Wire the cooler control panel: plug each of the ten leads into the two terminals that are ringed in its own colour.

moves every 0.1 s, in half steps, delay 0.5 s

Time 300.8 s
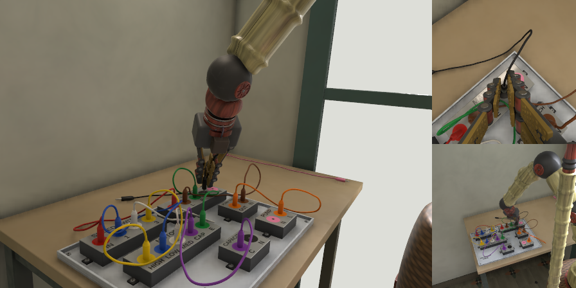C512 R496559430487586549597500525010e574421383

R504500500498500499500
R504500502496500495500
R501500503494500495500
R501506503495500497500
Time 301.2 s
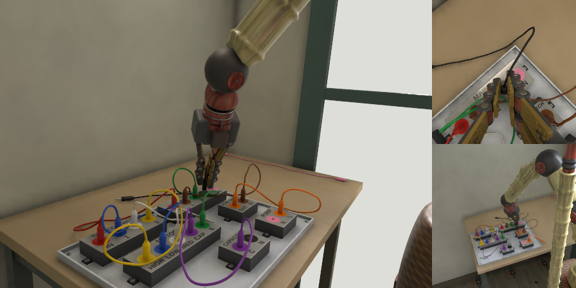C512 R497559429488590543597500526010e575420385

R504512502
R504514502
R504516502
hold
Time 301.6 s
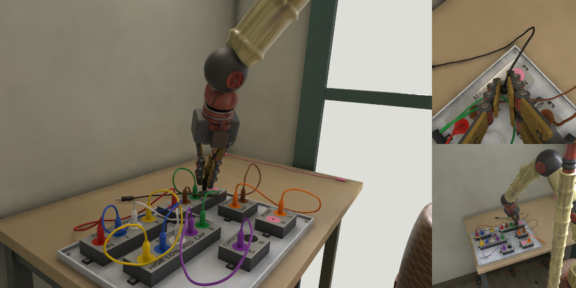C512 R496559429489590541597499526009e575420386

hold
R504506500
R503498499498500499510
R503496499500500500508
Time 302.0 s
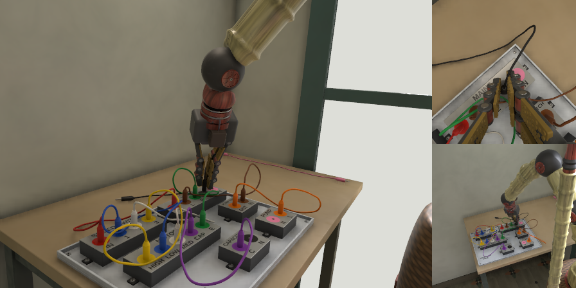C512 R496560430490591540597499526009e574421386

hold
hold
hold
hold
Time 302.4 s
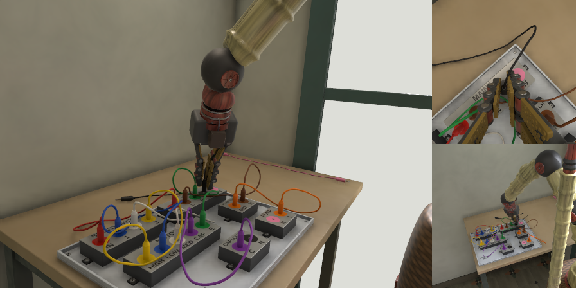C512 R496560430491591540597499526009e573421387

hold
hold
R504488497494500499500
R504482493488500498500
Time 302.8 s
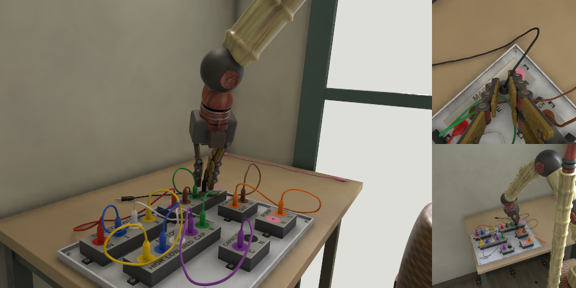C512 R496560430491591540597498526018e574421386

R502480492485500499500
R502484492487500500500
hold
R503494499498500499500
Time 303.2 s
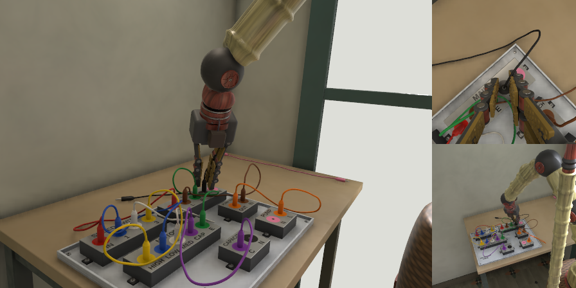C512 R496560429491592539597499526018e574421386

hold
R502496501500500500482
hold
R503496499
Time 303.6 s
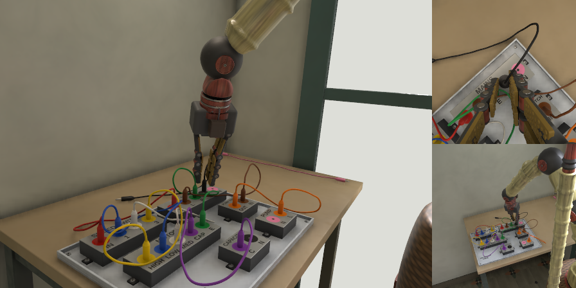C512 R496557428492595530597500526018e576419388

hold
hold
hold
hold
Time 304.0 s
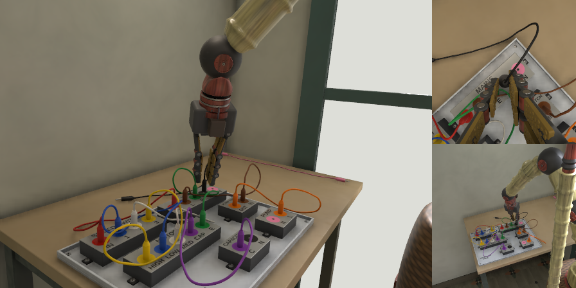C512 R496557428492595530597500526018e576419388

hold
hold
hold
hold
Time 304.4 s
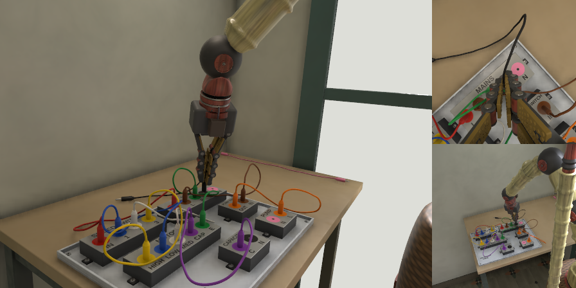C512 R496557428492595530597500526002e576419388

hold
hold
R502498501
R504502500
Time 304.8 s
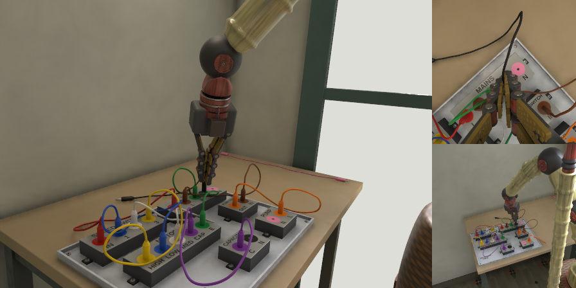C512 R496557428492595530597500526001e576419388

R504508500
R507512499
R506516501
R505518503
R508522502
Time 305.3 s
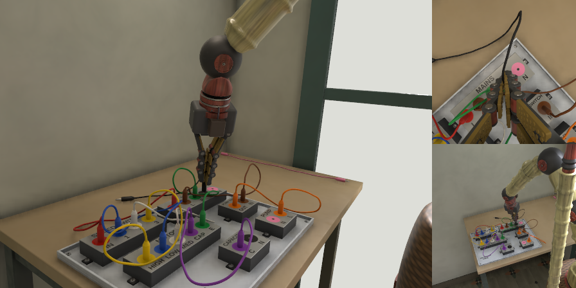C512 R496557428492595530597500526001e576419388

R512524499
R513524500
R508520502
hold
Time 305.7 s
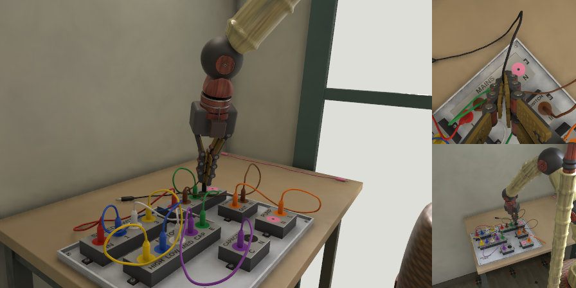C512 R496557428491595530596501526001e576419388

hold
R506504501
R503490499
R503488499
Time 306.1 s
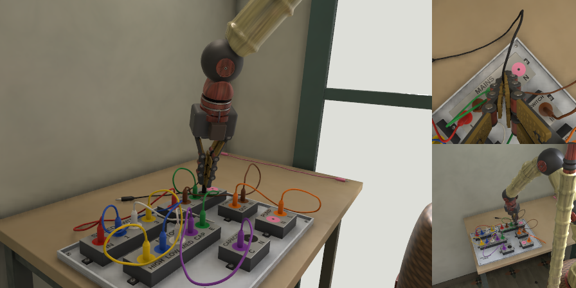C512 R496558428491595530596501526001e575419388

hold
hold
hold
hold
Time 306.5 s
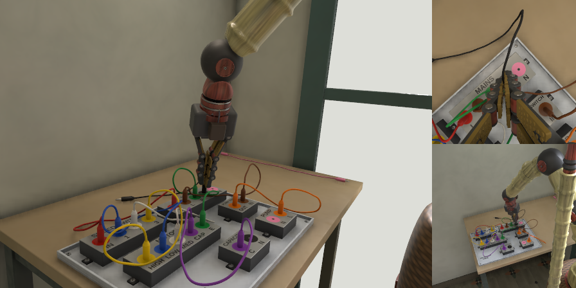C512 R496558428492595530596500526001e575419388

R503490499
hold
hold
R501492498500500500521
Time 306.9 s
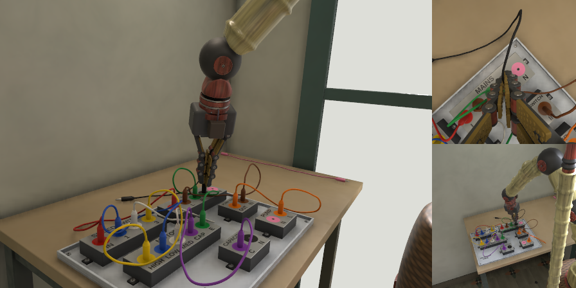C512 R496558428492595530597500526001e576419388

hold
hold
hold
hold
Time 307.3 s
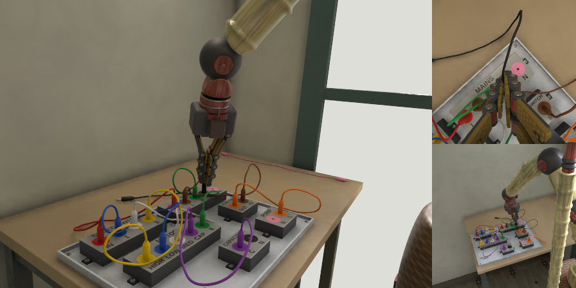C512 R496557428492595530597500526001e576419388

R504498502
R504498500
R506496492
R507494486
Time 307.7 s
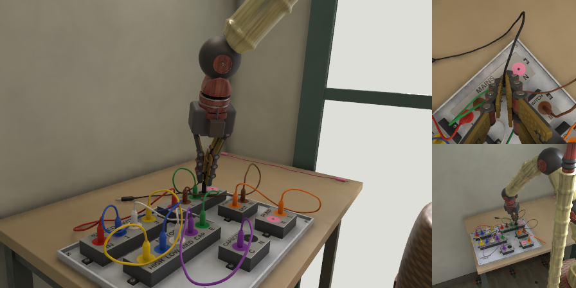C512 R496557428492595530597500526007e576419388

R506494489
R505496496
hold
hold
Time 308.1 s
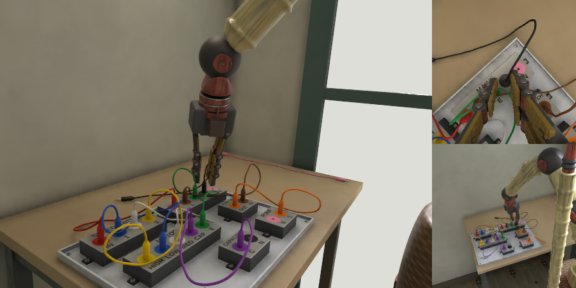C512 R496557428492595530597500526021e576419388

R502496501
hold
R502498501
hold
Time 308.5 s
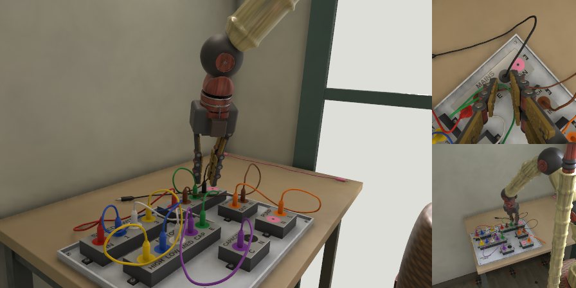C512 R497556425492595530597500526021e577418387

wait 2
R500458509
R495420518496504500500
R485398517479520498500
R469406508463538494500
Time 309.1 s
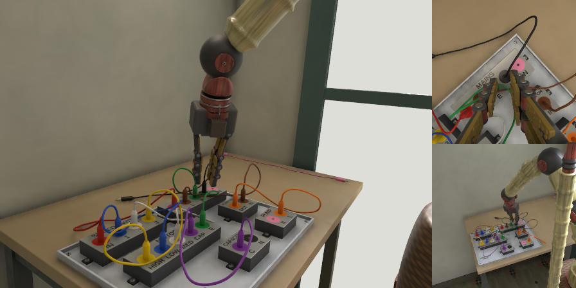C512 R497557426493595530597499526021e576418387

R440432507462556496500
R419466505469570500500
R409488502478578502500
R409496502486582506500
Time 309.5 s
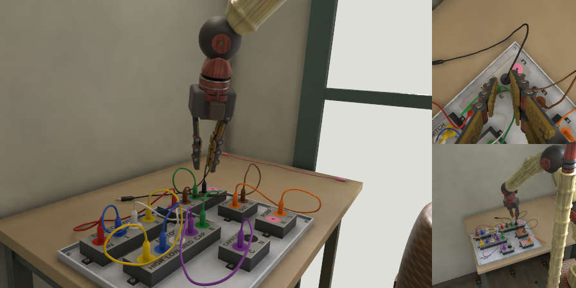C512 R496546428494596527597500523021e580415387

R410506500489582508500
R410518500489582508500
R412550500490578511500
R419578501494570512500
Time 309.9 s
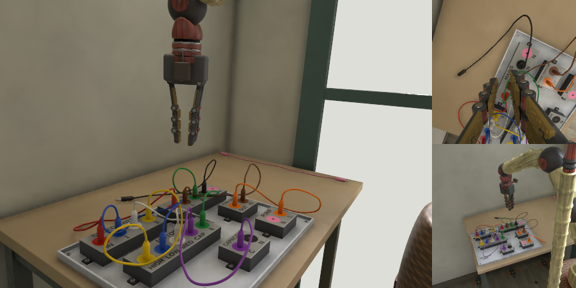C512 R481534430501600503598500478021e574420394

R442596499494554511500
R463600497497536510500
R483584498499522506500
R492560498500512504500
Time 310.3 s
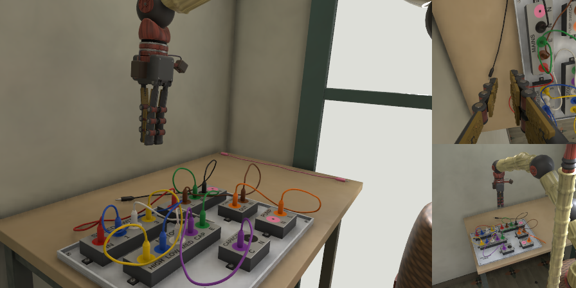C512 R461536430495600494568499426021e560433400

R497530501
hold
hold
hold
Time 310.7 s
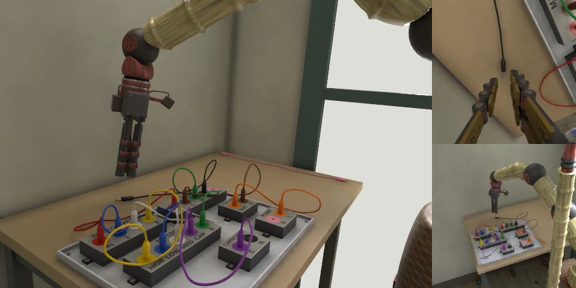C512 R449557430488599494538499407021e550446402

R503498499
hold
R503498499
R504498500499500502500
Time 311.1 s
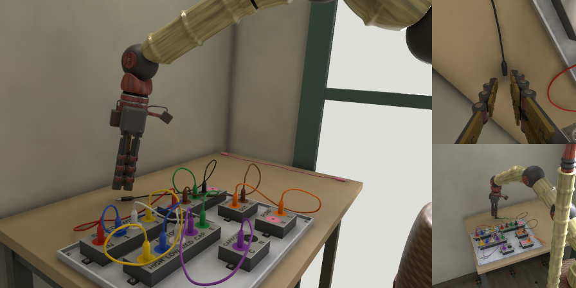C512 R448563430486599494535500406021e548450403

hold
hold
hold
R512508502504498493500
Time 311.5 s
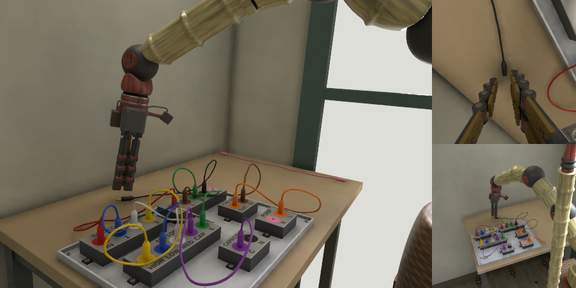C512 R447564430486599495535500406021e548450403

R524520506507496483500
R526526507507494481500
R523524508507494483500
R518524505506496489500
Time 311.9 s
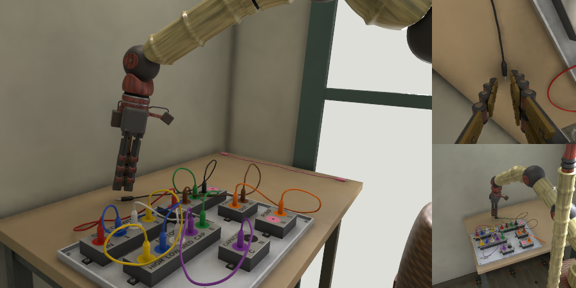C512 R448564430485599494535500406021e548449403

R509520500
R505510498
R503504499500500500500
hold
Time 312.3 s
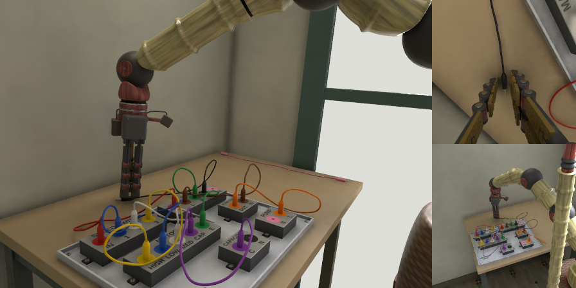C512 R452569431497600498538499407021e546453402

R503504499500500500490
R503504499500500500490
R503504499498500499490
hold
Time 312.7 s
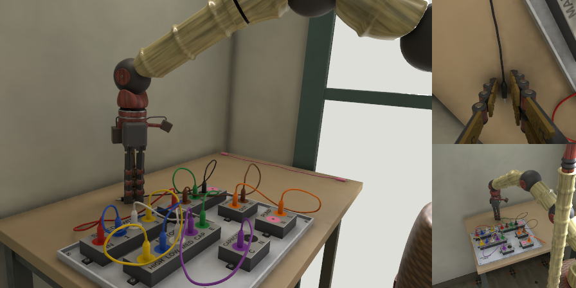C512 R453572431500600500539500408021e544456402

R504504497500500500480
hold
hold
hold
hold
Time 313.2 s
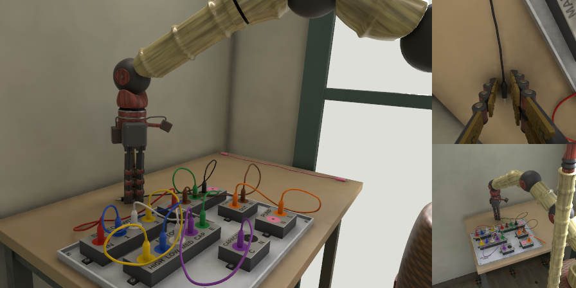C512 R453572432500600500539500408020e544457402

hold
R509462496499496497500
R514418491501492494500
R514382489504488493500
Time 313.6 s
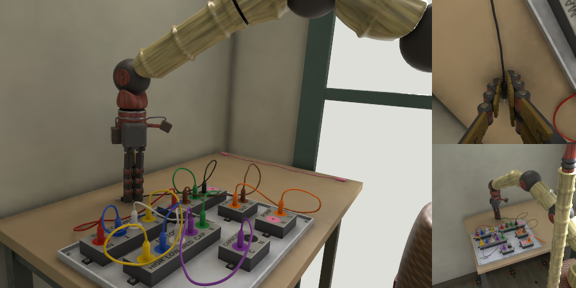C512 R453572432500600500539500408010e544457402

R523376485506484489500
R537382476508476484500
R553396462513468480500
R575422447517458475500
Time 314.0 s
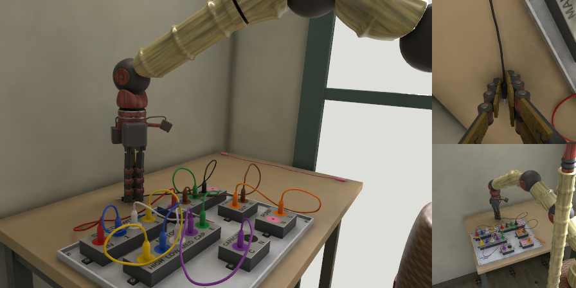C512 R453571431501600500540500408009e544456402

R592448435523450474500
R602472429525448473500
R603486427529448475500
R602494429532448478500
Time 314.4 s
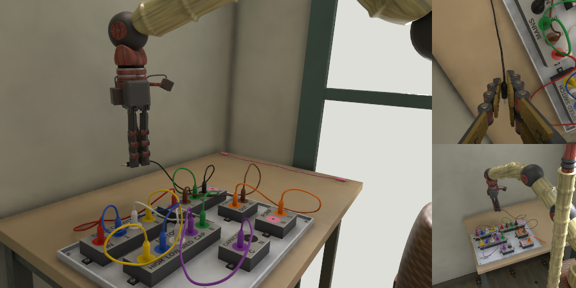C512 R458546428508600505551500414009e550444397

R602496429532450483500
R600500428532452485500
R597508431532452487500
R588522435531454492500
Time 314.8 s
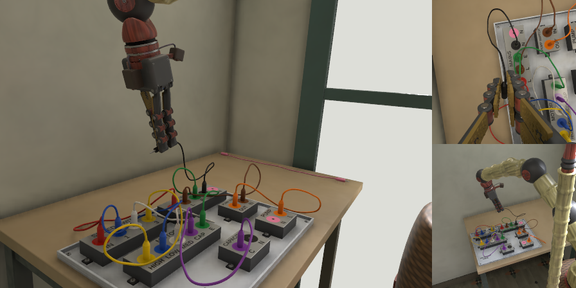C512 R476534414520594526578501437009e560430383

R577538443527460496500
R558554453522468498500
R539566464519474498500
R525564474513482500500
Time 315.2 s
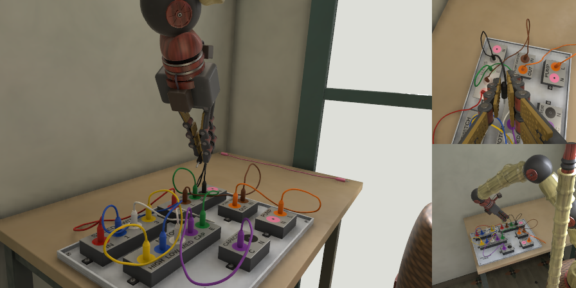C512 R498534399516582555596501471009e574419367

R513550484506488501500
R508526493502494501500
hold
R504496500
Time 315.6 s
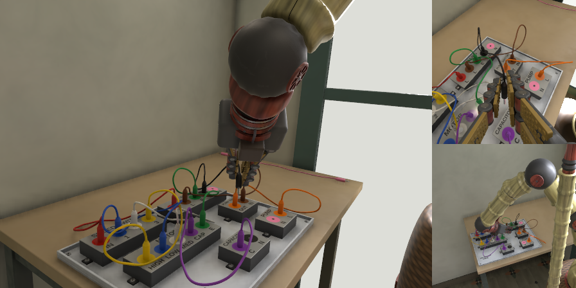C512 R514543386498567574600500502009e581417355

hold
hold
hold
R508512497
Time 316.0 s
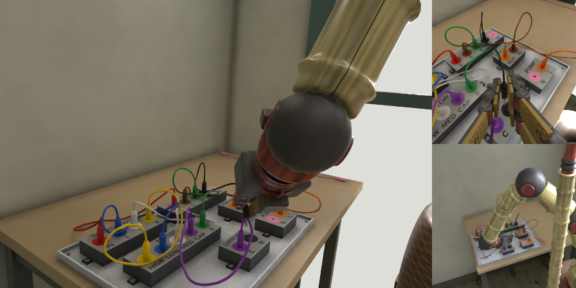C512 R516554382491561578599500512009e576423348

R513526496
R509526496
R504518497
R503508499
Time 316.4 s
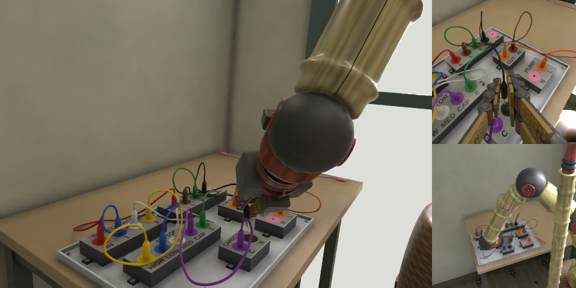C512 R517554382490562578599500512009e576423348

hold
hold
R503500495496500500500
R502498492494500499500
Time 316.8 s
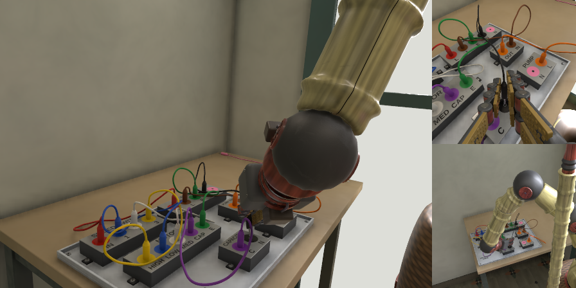C512 R518559381491561578599500512009e574426346

R502496488485500499500
R503496486476500499500
R503496486471500499500
R502498488468500497500
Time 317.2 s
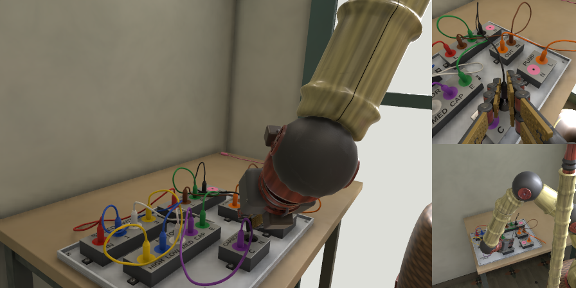C512 R518560381491561578599500512009e573427346

R501500489468500497500
R503500490468500497500
R502502492468500497500
R504502493470500498500
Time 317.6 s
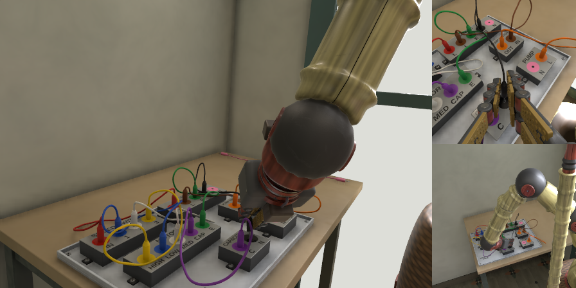C512 R518559380492568573599500512010e576423349

R502500496480500499500
R504498497491500500500
hold
hold
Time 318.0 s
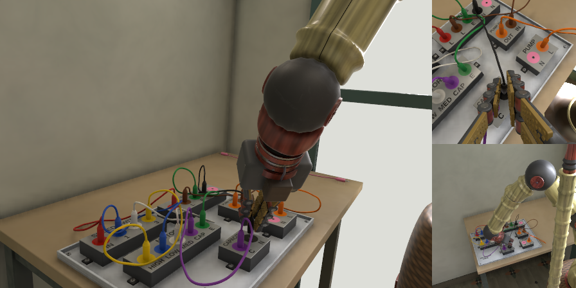C512 R519559378494583556599499512010e582417356

R502498501495500502500
R501500503
R501504503
R502510501
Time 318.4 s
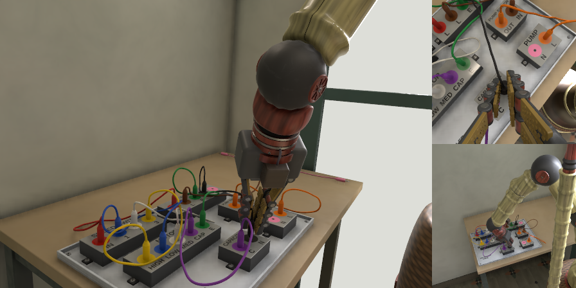C512 R518560378495590544599499512010e585415360

R502514501
R504516502
R504516502
hold
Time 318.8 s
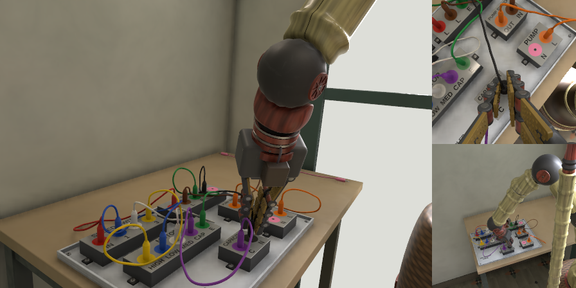C512 R518560378495591542599500512009e585414361

hold
R503510504
R504512505
R504514505
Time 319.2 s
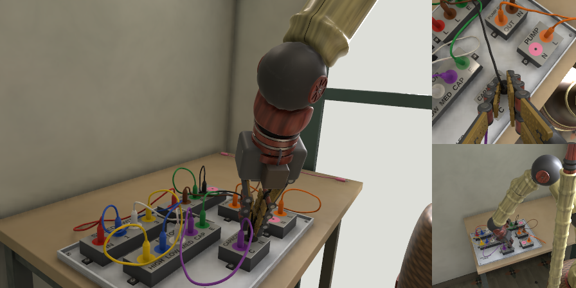C512 R518561378495590542599500512010e584415361

R503512504
R502504501
R501496498
R499494497
hold
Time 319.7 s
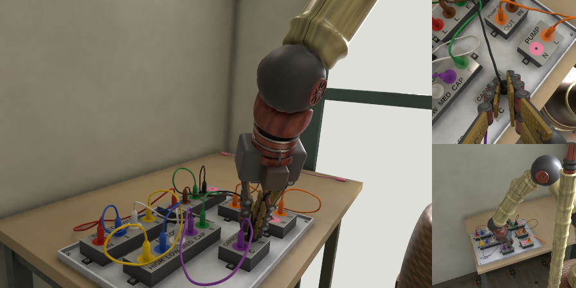C512 R518561378494591542599500512009e584415361

hold
R501494498499498502512
hold
hold
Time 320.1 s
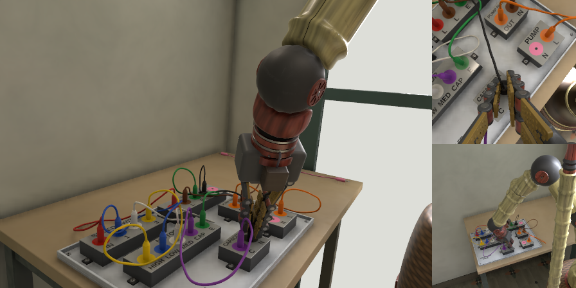C512 R518562378495591542599500512010e584415361

hold
hold
hold
hold
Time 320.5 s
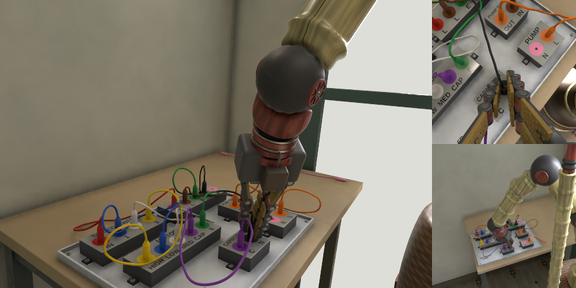C512 R518562378495590542599500512010e584415361

hold
R503496495
R503494486
R503494486
